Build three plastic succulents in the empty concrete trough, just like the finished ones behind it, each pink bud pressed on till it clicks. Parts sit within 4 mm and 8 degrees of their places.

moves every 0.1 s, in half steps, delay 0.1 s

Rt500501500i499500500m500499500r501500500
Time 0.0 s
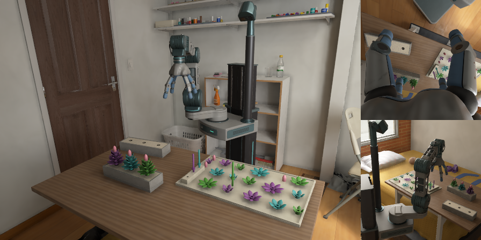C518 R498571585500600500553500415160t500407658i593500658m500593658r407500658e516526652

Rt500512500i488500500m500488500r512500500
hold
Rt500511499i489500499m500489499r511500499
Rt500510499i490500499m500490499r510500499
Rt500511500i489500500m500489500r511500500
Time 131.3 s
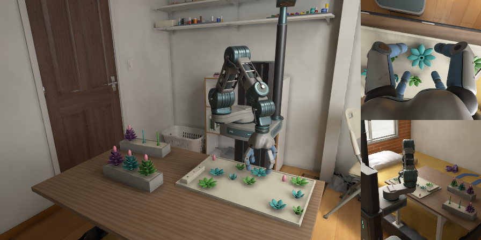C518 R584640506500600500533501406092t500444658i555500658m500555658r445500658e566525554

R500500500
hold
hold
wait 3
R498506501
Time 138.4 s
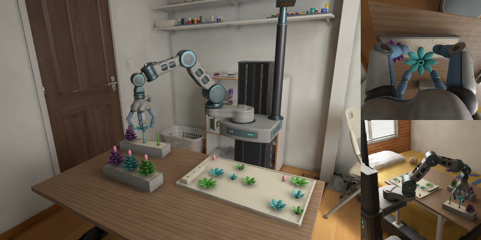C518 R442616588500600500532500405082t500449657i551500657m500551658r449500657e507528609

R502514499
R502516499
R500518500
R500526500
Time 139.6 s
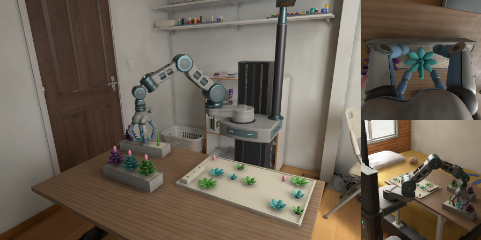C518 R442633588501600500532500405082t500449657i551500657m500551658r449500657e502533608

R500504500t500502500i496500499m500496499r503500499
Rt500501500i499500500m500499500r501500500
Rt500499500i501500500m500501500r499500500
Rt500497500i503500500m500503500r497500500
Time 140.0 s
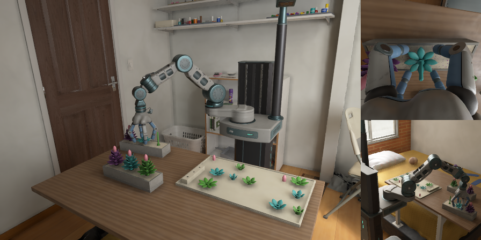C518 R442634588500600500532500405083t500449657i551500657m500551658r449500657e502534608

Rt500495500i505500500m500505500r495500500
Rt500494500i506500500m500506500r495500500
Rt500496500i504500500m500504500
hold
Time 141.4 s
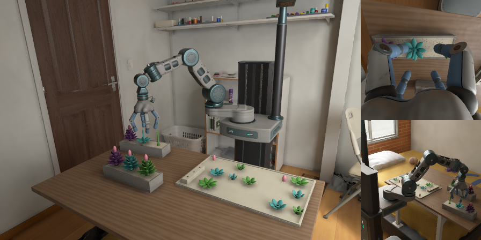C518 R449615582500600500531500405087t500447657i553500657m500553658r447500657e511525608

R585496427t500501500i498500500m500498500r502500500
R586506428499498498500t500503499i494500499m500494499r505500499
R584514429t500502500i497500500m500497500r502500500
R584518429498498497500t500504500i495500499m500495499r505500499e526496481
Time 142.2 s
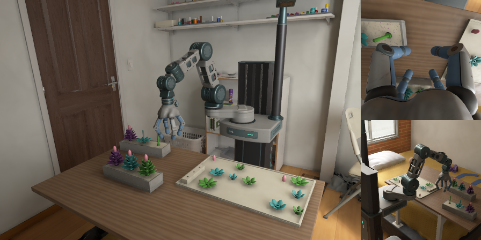C518 R485617552502600499535498406073t500453657i545500657m500545657r454500657e528519599

R582522430
R584520429498498497500
R584520429
R582522430499498498500
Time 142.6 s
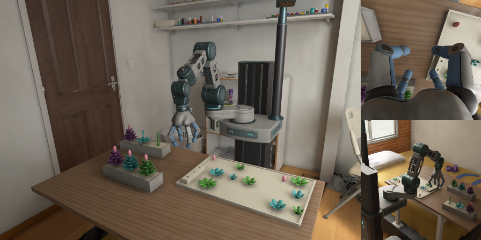C518 R503622537503600499537498407075t500452657i547500657m500547657r452500658e532518590

R584524429499496498500
R584524429
R581528431499498498500
R575536434499498498500
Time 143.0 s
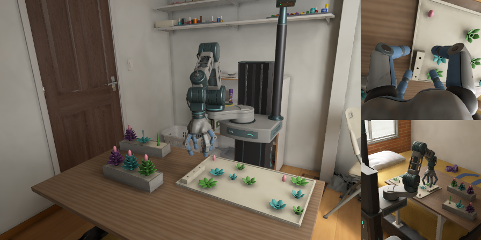C518 R521627521504600499538497408075t500452657i547500657m500547657r452500658e537520578

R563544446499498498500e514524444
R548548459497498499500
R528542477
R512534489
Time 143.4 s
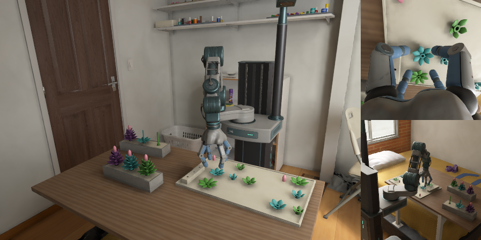C518 R535636510505600498539497408076t500452657i547500657m500547657r452500658e541524565

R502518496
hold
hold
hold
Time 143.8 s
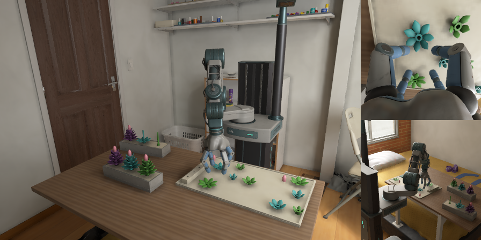C518 R537641508505600498539496408076t500452657i547500657m500547657r452500658e541526562

R500500500
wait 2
R505494513
R511486528
R520478544
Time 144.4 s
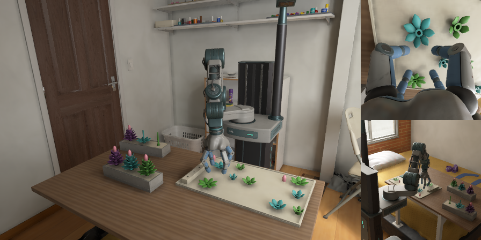C518 R537640509505600498539496408076t500452657i547500657m500547657r452500658e541526563

R524478555
R524490555
R520506548502502499500
R512520530
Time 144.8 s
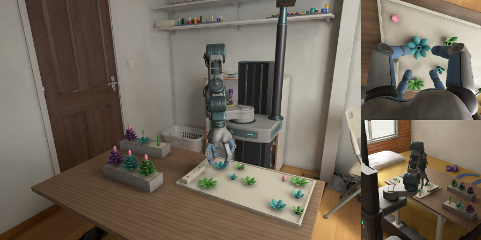C518 R542636520505600497539495408076t500452657i547500657m500547657r452500658e543521572

R505524513
R502516503
hold
hold
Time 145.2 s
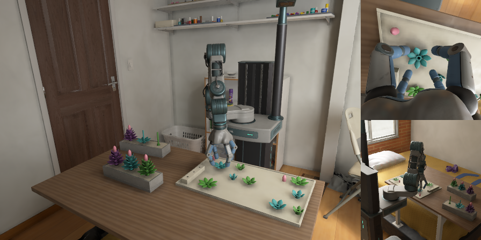C518 R544640524505600498539496408076t500452657i547500657m500547657r452500658e544521572

hold
hold
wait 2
R500508500
R500516500
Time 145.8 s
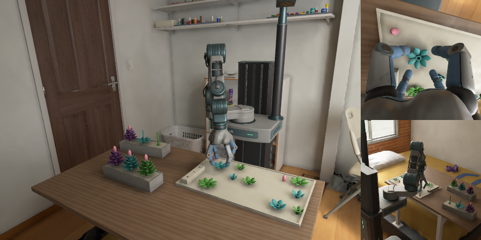C518 R544641524505600498539496408076t500452657i547500657m500547657r452500658e544521572

R500520500
R500520500
R500518500
R500514500
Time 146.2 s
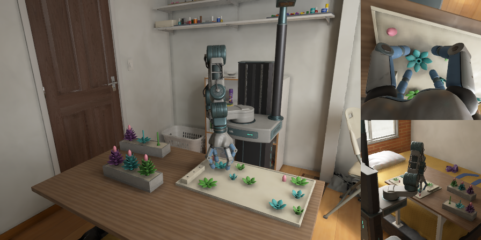C518 R544645524505600498539496408076t500452657i547500657m500547657r452500658e543523569

hold
hold
hold
Rt500504500i496500500m500495500r505500500
hold
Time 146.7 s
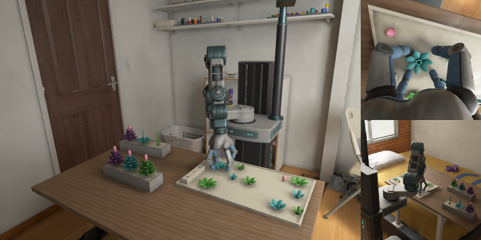C518 R544646524505600498539496408075t500452657i547500657m500547657r452500658e543523568

Rt500504500i496500500r505500500
Rt500504500i496500500m500495500r505500500
Rt500504500i496500500m500495500r505500500
Rt500504500i496500500m500495500r505500500
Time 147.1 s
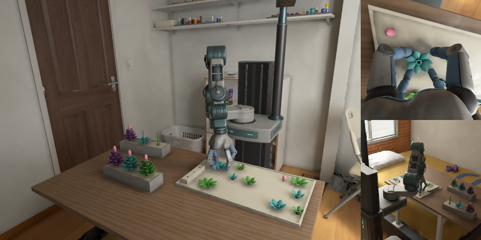C518 R544646524505600498539496408064t500458657i542500657m500541657r459500658e543523568

Rt500504500i496500500m500495500r505500500
Rt500504500i496500500m500495500r505500500
Rt500499500i496500500m500501500r501500499
Rt500501500i500500501m500499499r502500499
Ri499500500m500497499r504500499
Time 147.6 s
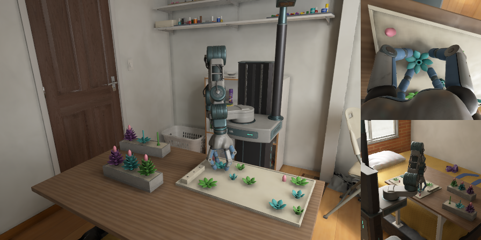C518 R544646524505600498539496408058t500461657i538500657m500538658r462500658e543523568

hold
hold
hold
R500484500
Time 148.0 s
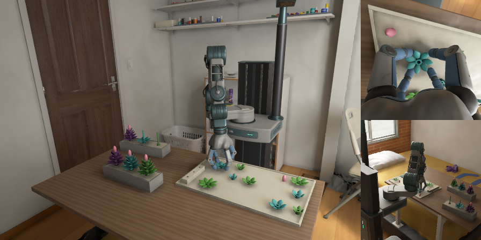C518 R544646524505600498539496408058t500460658i538500658m500537657r462500658e543523568

R497466502
R484448509
R468438520
R445440536
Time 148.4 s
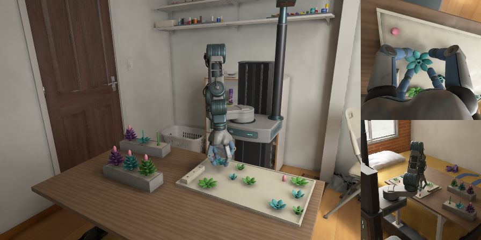C518 R543640524505600498539496408058t500460658i538500657m500537657r462500658e543521573

R424450548500502500500
R413464554
R410472556502502499500
R411476558502504499500
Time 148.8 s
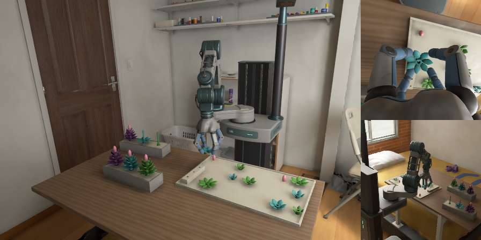C518 R528629534505600497538496408058t500460658i538500657m500537657r462500658e539517588

R409478559
R409480559
R408478557501502502500
R408478557501504502500
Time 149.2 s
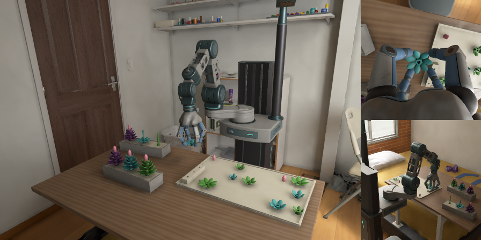C518 R508624546506600498536496407058t500460658i538500657m500537657r462500658e534516598

R409478559
R411478558503502501500e469510527
R411478558503502501500
R409480559
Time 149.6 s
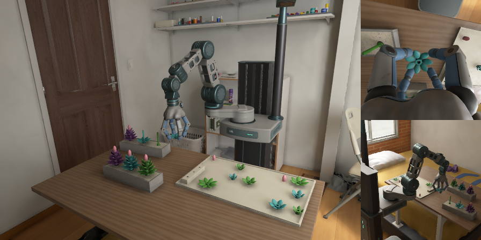C518 R488619559506600498534497406058t500460658i538500657m500537657r462500658e529518604

R408480557501504502500
R409478554
R410478556503504501500
R409480559
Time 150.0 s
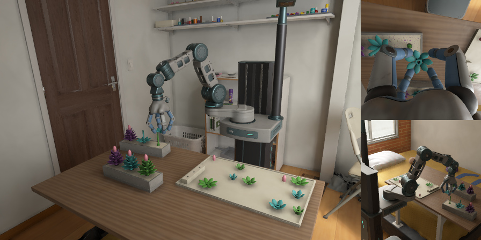C518 R468614571505600499533497406058t500460658i538500657m500537657r462500658e521520607

R412484555503502501500
R422492549
R435504539501502502500
R457516526501502502500
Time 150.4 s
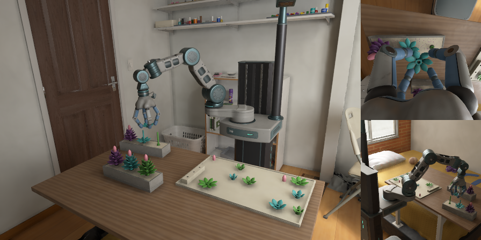C518 R449611583506600500531499405058t500460658i538500657m500537657r462500658e510526608

R478522515
R491516505
hold
R500500500
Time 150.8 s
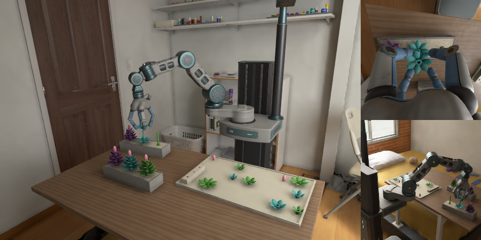C518 R443614587506600501531499405058t500460658i538500657m500537657r462500658e505529609

hold
hold
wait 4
R502502499
R502506499500502500500
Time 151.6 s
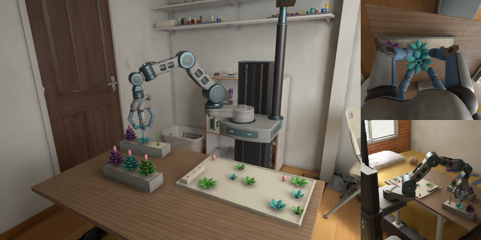C518 R443614587505600501530499405058t500460658i538500657m500537657r462500658e505529608

R502510499
R500510500
R500510500
R500512500
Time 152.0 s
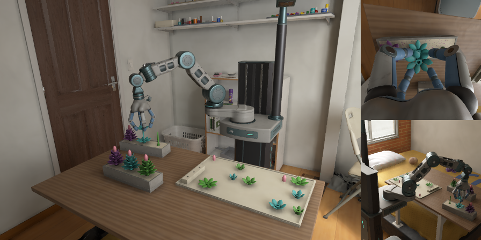C518 R443616587505600501530499405058t500460658i538500657m500537657r462500658e505529608

R500518500
R500522500498500501500
R500530500
R501538502
